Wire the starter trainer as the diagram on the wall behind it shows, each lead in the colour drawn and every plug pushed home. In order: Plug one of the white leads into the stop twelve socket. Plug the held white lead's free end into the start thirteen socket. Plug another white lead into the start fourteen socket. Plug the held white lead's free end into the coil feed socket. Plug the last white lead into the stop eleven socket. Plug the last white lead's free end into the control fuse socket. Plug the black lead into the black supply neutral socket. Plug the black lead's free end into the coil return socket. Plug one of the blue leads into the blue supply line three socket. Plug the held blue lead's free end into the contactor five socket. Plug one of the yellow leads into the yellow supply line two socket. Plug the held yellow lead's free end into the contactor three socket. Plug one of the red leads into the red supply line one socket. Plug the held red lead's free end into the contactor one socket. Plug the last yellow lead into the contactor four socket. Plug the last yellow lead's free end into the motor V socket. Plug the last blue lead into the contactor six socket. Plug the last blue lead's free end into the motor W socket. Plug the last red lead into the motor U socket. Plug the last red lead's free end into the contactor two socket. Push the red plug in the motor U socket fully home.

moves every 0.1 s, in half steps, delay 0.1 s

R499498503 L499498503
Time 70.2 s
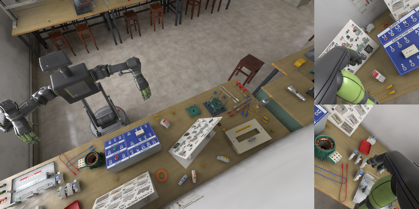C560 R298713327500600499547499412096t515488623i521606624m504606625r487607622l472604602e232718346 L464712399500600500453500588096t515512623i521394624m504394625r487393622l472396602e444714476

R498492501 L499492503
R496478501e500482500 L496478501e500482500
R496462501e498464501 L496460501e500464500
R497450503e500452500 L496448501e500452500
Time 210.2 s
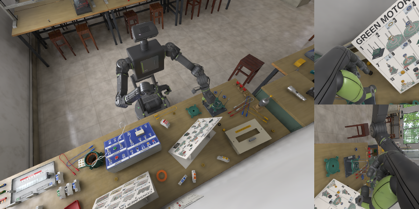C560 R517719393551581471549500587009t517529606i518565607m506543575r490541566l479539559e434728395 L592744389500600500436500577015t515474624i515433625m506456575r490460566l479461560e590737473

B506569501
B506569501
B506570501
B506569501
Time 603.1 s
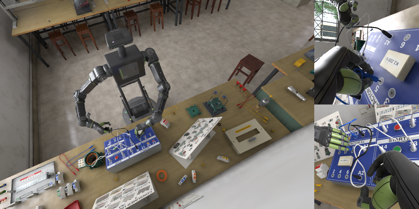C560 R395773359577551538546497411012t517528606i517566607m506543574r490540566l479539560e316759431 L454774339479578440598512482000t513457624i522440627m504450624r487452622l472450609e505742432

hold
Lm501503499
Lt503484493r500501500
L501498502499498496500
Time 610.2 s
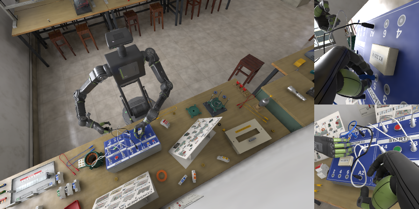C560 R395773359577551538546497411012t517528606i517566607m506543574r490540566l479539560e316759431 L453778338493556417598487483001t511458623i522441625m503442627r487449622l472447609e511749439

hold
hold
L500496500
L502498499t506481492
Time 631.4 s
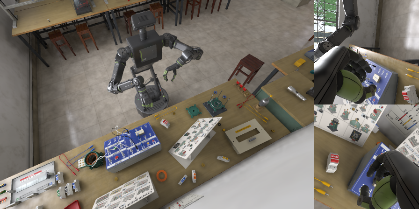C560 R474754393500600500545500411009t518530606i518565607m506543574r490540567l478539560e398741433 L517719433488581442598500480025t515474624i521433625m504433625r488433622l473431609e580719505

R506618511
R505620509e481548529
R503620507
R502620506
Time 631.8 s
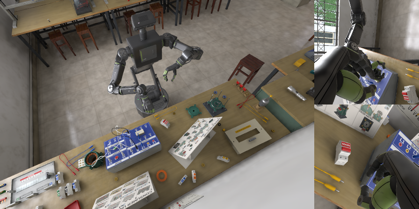C560 R475780395499600500546500411009t518530606i518565607m506543574r490540567l478539560e394752440 L517719433488581442598500480025t515474624i521433625m504433625r488433622l473431609e580719505

R501620504
R501610504
R501568504
hold
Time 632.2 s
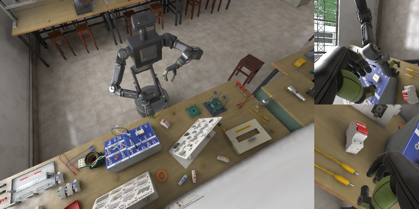C560 R476802395500600500546500411009t518530606i518565607m506543574r490540567l478539560e393760445 L517719433488581442598500480025t515474624i521433625m504433625r488433622l473431609e580719505

hold
hold
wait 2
R500498500
hold
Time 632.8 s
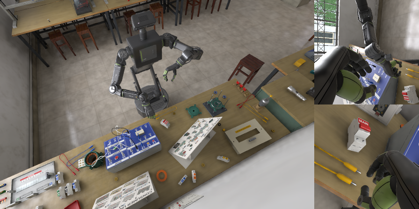C560 R476802395500600500546500411009t518530606i518565607m506543574r490540567l478539560e393760446 L517719433488581442598500480025t515474624i521433625m504433625r488433622l473431609e580719505

hold
R501496502
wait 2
R520520514
R539542524500498500500
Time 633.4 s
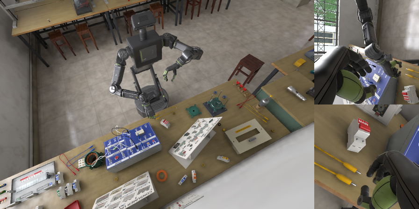C560 R477803396500600500546500411009t518530606i518565607m506543574r490540567l478539560e395761446 L517719433488581442598500480025t515474624i521433625m504433625r488433622l473431609e580719505

R530542523
R508528514
R494520513
R490514514
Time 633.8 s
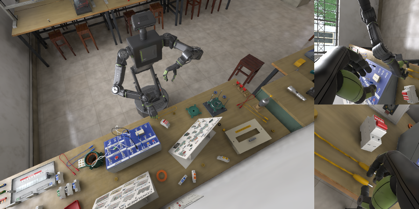C560 R481811399500600500546500411009t518530606i518565607m506543574r490540567l478539560e397765448 L517719433488581442598500480025t515474624i521433625m504433625r488433622l473431609e580719505

R491512516
R493516515e491500505
hold
R498504505i500500501
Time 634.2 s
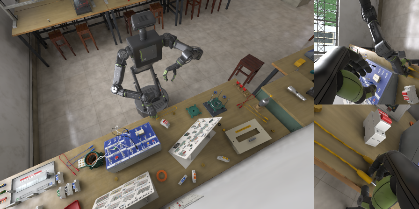C560 R480813402500600500546500411009t517530606i518565607m506543574r490540567l478539560e395765449 L517719433488581442598500480025t515474624i521433625m504433625r488433622l473431609e580718505

hold
Rt500499501
Rt500504501i500496501
hold
Ri500496500
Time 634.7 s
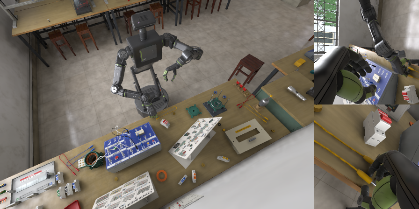C560 R480813402500600500546499411007t517531606i518563607m506543574r490540567l478539560e395765449 L517719433488581442598500480025t515474624i521433625m504433625r488433622l473431609e580719505

Rt500502500i500495500
hold
Rt500502500i500496500
Rt500498500i500500501
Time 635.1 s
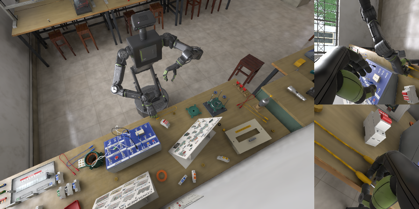C560 R480813402500600500546500411002t517534606i518559607m506543574r490540567l478539560e395765449 L517719433488581442598500480025t515474624i521433625m504433625r488433622l473431609e580719505

Rt500500499i500498499m500500499r500500498l501500499
Rt501503498i501496498m500500497r500500497l501500497
Rt501505498i501495498
Rm500500497r500500497l501500497
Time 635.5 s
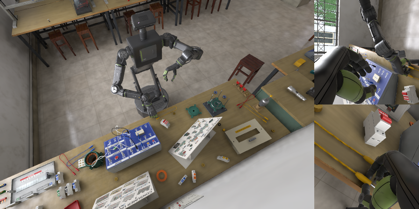C560 R480813402500600500546500411001t518535605i519558606m506543572r490540564l479539558e395765449 L517719433488581442598500480025t515474624i521433625m504433625r488433622l473431609e580719505

Rt500505499i500495499m500500497r500500497l501500497
Rm500500497r500500497
Ri501495499m500500497r500500497l500500498
Rt501505498m500500497r500500497l500500498
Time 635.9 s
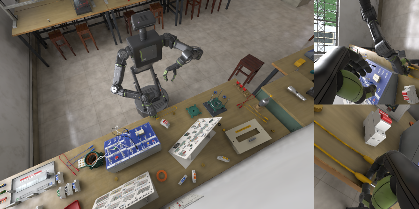C560 R480813402500600499546499411000t517535606i519557607m506543569r490540561l479539555e395765449 L517719433488581442598500480025t515474624i521433625m504433625r488433622l473431609e580719505

R499502503t501507497i501493498m500500497l500500498
R499484503502500499500t501510495i501491496m500500497r500501498l500501498
R499462503501502497500
R502430499500502494500t501511495i502490495m500501498r500501498
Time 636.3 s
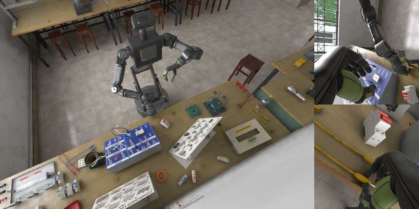C560 R479811402501600500546500411000t517536606i519556608m506543565r490540558l479540552e395764449 L517719433488581442598500480025t515474624i521433625m504433625r488433622l473431609e580719505

R503408503500504489500i502490494r499501498l500501499
R501390504501506485500t502510495
R501378504502508482500
R504372505504508481500m500501499r500502499l500501499e496464474
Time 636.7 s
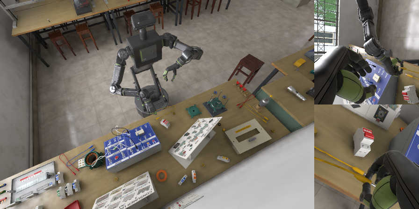C560 R480791402510600500542496410000t517536606i519556607m506544564r490541556l478541551e393759445 L517719433488581442598500480025t515474624i521433625m504433625r488433622l473431609e580719505

R504370505505508479500
R504368505505508479500
R505368507505508479500
R505368509504508477500
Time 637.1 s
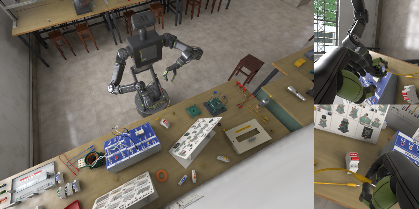C560 R482763403525597502536493407000t517536605i519556607m506545563r490543556l478542550e394751440 L517719433488581442598500480025t515474624i521433625m504433625r488433622l473431609e580719505

R505370509504510477500
R507370508504510477500
R509370507503510475500
R510372509503510473500
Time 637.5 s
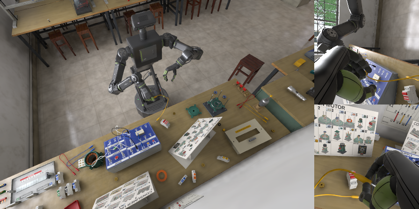C560 R484736404542591502527490404000t517536605i519556607m506545563r490543556l478542550e400743434 L517719433488581442598500480025t515474624i521433625m504433625r488433622l473431609e580719505

R510372509503510473500
R511372511504512471500
R513372512505512468500e539442479
R516374515505514468500
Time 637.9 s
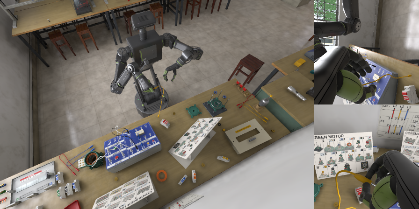C560 R487708405560580500516488402000t517536605i519556607m506545563r490543556l478542550e409732429 L517719433488581442598500480025t515474624i521433625m504433625r488433622l473431609e580719505

R518374514504514466500
R523376517505516462500
R526382518505518457500
R529392521506518455500
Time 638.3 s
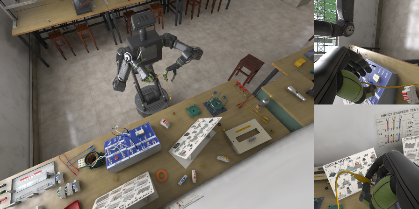C560 R492681408579561495502490401000t517536605i519556607m506545563r490543556l478542550e420719426 L517719433488581442598500480025t515474624i521433625m504433625r488433622l473431609e580719505

R532400522506518455500
R536412523508520452500
R536428523506518455500
R523458515504512471500
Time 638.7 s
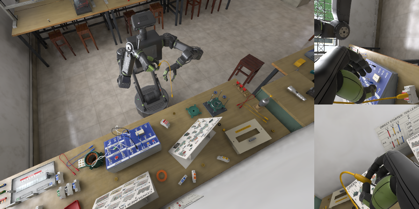C560 R500660411594532485485498401000t517536605i519556607m506545563r490543556l478542550e432713428 L517719433488581442598500480025t515474624i521433625m504433625r488433622l473431609e580719505

R507484508
R499496503
hold
hold
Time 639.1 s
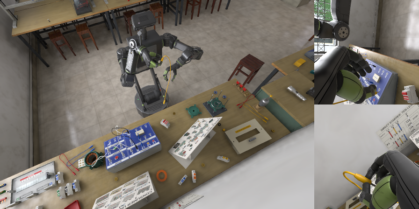C560 R503656412595524482481500402000t517536605i519556607m506545563r490543556l478542550e434712428 L517719433488581442598500480025t515474624i521433625m504433625r488433622l473431609e580719505

hold
R499500503
hold
hold
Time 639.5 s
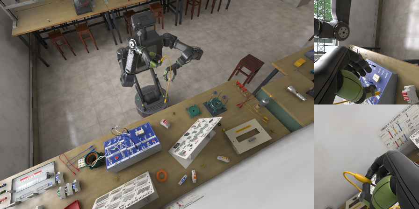C560 R503656412595524482482500402000t517536605i519556607m506545563r490543556l478542550e434713428 L517719433488581442598500480025t515474624i521433625m504433625r488433622l473431609e580719505

hold
R497498503
hold
hold
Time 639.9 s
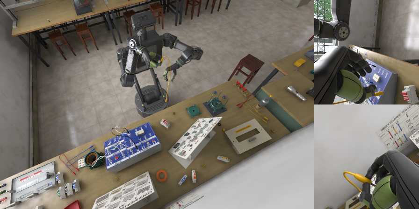C560 R502656412595524482482500402000t517536605i519556607m506545563r490543556l478542550e434713428 L517719433488581442598500480025t515474624i521433625m504433625r488433622l473431609e580719505

hold
hold
hold
hold
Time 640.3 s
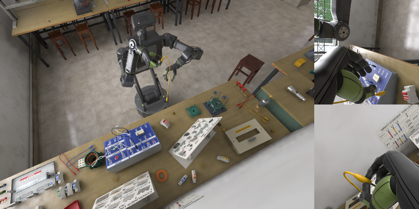C560 R502656412595524482482500402000t517536605i519556607m506545563r490543556l478542550e434713428 L517719433488581442598500480025t515474624i521433625m504433625r488433622l473431609e580719505

hold
B503496500
B509488500
Rt502509496i502489494 B518478501
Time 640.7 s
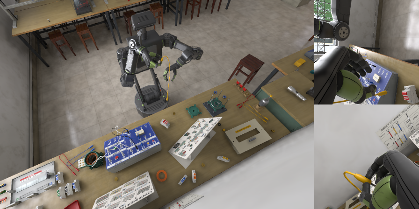C560 R502656412595525482482500402000t517536605i519556607m506545563r490543556l478542550e432713426 L517719433488581442598500480025t515474624i521433625m504433625r488433622l473431609e579719503

B525469501
B532461501
B536455502
B540451502
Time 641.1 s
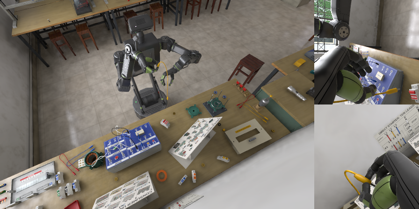C560 R494656395595524482482500402000t518536606i519556607m506545563r490543556l478542550e423713407 L508719416488581442598500481025t515474624i521433625m504433625r488433622l473431609e570719484

B541450502
B540450502
B538453502
B535457501
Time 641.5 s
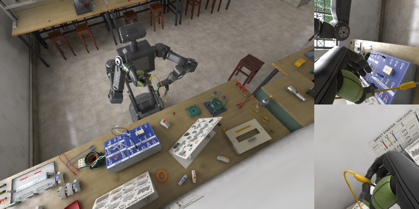C560 R483656370595525483483500402000t518536606i519556608m506545563r490543556l478542550e413713383 L497719391489581442598500481025t515474624i521433625m504433625r488433622l473431609e558719461

B530463501
B524470501
R504496509 B517479501
B508489500
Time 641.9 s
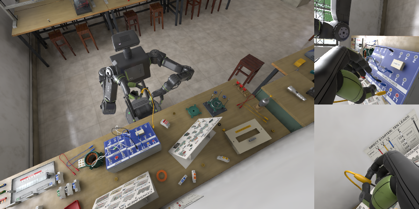C560 R474656352596524484483501401000t518536606i519556608m506545563r490543556l478542550e405712367 L488719374489581443598500482025t515474624i521433625m504433625r488433622l473431609e551719446

hold
hold
hold
hold
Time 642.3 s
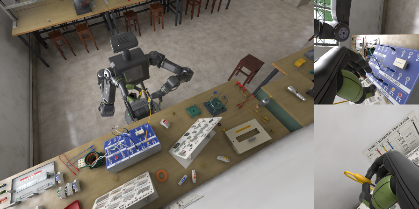C560 R474656353596524483483500401000t518536606i519556607m506545563r490543556l478542550e405713367 L488719374489581442598500482025t515474624i521433625m504433625r488433622l473431609e551719446

hold
hold
hold
hold
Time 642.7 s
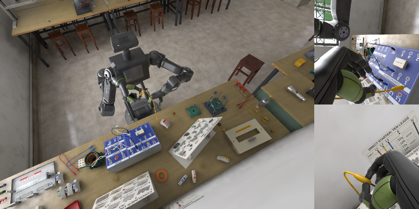C560 R474657351596524483483500401000t518536606i519556608m506545563r490543556l478542550e405713367 L488719372489581442598500482025t515474624i521433625m504433625r488433622l473431609e550719445

hold
hold
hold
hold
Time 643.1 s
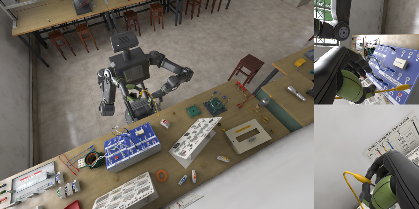C560 R474656352596524483483500401000t518536606i519556608m506545563r490543556l478542550e405713367 L488719373489581442598500482025t515474624i521433625m504433625r488433622l473431609e551719445

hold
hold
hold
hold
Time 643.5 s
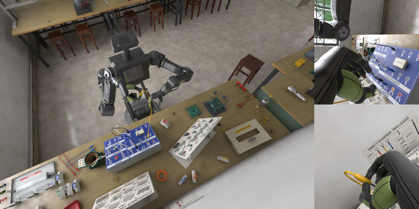C560 R474656352596524483483500401000t518536606i519556608m506545563r490543556l478542550e405713367 L488719373489581442598500482025t515474624i521433625m504433625r488433622l473431609e551719445

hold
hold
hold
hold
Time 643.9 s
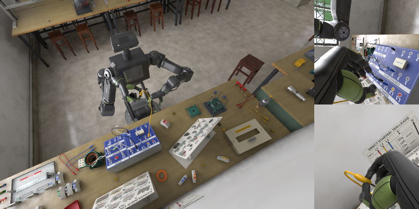C560 R474656352596524483483500401000t518536606i519556608m506545563r490543556l478542550e405713367 L488719373489581442598500482025t515474624i521433625m504433625r488433622l473431609e551719445

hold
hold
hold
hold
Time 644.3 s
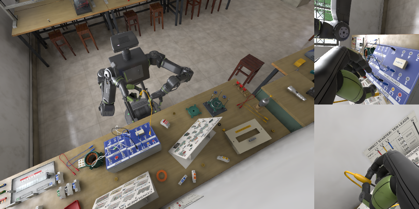C560 R474656352596524483483500401000t518536606i519556608m506545563r490543556l478542550e405713367 L488719373489581442598500482025t515474624i521433625m504433625r488433622l473431609e551719445

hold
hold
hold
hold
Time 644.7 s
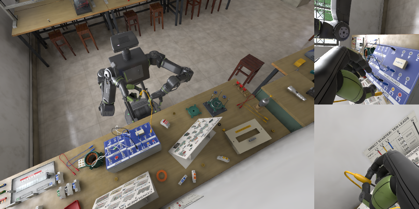C560 R474656352596524483483500401000t518536606i519556608m506545563r490543556l478542550e405713367 L488719373489581442598500482025t515474624i521433625m504433625r488433622l473431609e551719445

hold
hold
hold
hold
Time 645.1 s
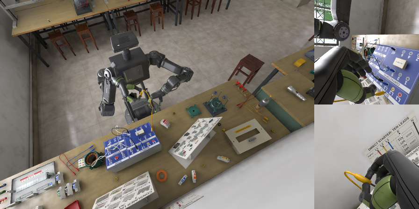C560 R474656352596524483483500401000t518536606i519556608m506545563r490543556l478542550e405713367 L488719373489581442598500482025t515474624i521433625m504433625r488433622l473431609e551719445

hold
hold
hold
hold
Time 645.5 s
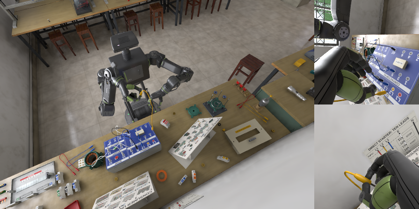C560 R474656352596524483483500401000t518536606i519556608m506545563r490543556l478542550e405713367 L488719373489581442598500482025t515474624i521433625m504433625r488433622l473431609e551719445

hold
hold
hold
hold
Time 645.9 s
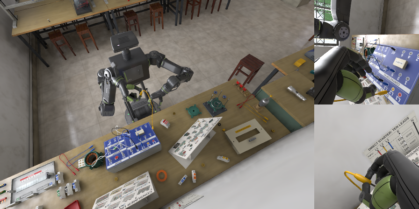C560 R474656352596524483483500401000t518536606i519556608m506545563r490543556l478542550e405713367 L488719373489581442598500482025t515474624i521433625m504433625r488433622l473431609e551719445

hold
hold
Rt502509497i502489493
hold
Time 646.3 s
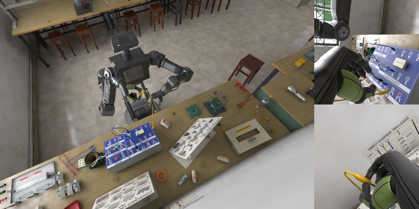C560 R474656352596524483483500401000t518536606i519556608m506545563r490543556l478542550e405713367 L488719373489581442598500482025t515474624i521433625m504433625r488433622l473431609e551719445

hold
hold
Rt503510495i497490493
hold
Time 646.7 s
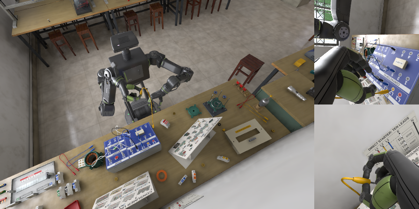C560 R474656352596524483483500401000t517535607i524555607m506545563r490543556l478542550e405713367 L488719373489581442598500482025t515474624i521433625m504433625r488433622l473431609e551719445

hold
hold
L494532472491500504500
Rt504511495 L489566442481500505500
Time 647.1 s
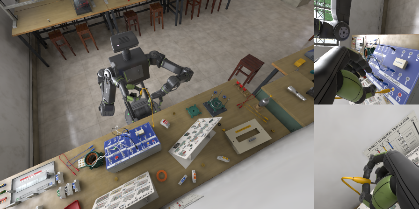C560 R474656352596524483483500401000t517535607i523555607m506545563r490543556l478542550e405713367 L488720372489580441598500482025t515474624i521433625m504433625r488433622l473431609e550721445

L489580431479500506500
L490570433479500506500
L490558440483500506500
L489544449489500504500
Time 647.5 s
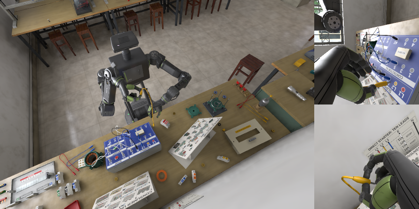C560 R474656351596525483483500401000t517535607i523555607m506545563r490543556l478542550e405713367 L486736357485571431598502481025t515474624i521433625m504433625r488433622l473431609e546733443

L489530455492500501500
L489518459
Rt505511495 L495508476
hold
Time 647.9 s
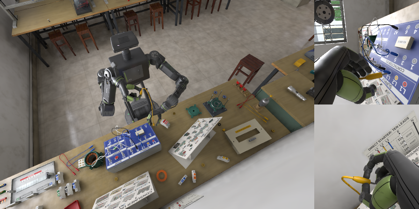C560 R474656352596524483483500401000t517535607i523555607m506545563r490543556l478542550e405713367 L484742347484567428598503481025t515474624i521433625m504433625r488433622l473431609e541735438

L499498503
hold
L499498503
hold
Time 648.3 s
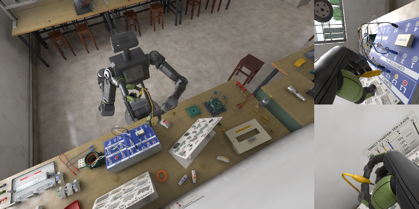C560 R474656352596524483483500401000t519535607i523555607m506545563r490543556l478542550e405713367 L484742347484567428598502481025t515474624i521433625m504433625r488433622l473431609e541735438

L498496501
hold
L499496503
R499498503
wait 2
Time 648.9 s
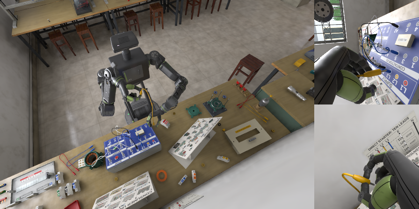C560 R474656352596524483483500401000t519535607i523555607m506545563r490543556l478542550e405713367 L484742347484567428598502481025t515474624i521433625m504433625r488433622l473431609e541735438

hold
L500498511
L501498519
L500498522e513496512
L499498520e511498511
L499498513
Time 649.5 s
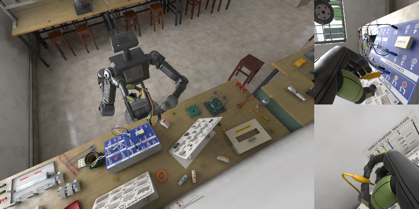C560 R474656352596524483483500401000t519535607i523555607m506545563r490543556l478542550e405713367 L484742350484567428598502481025t515474624i521433625m504433625r488433622l473431609e543735441

L498500507
hold
hold
hold
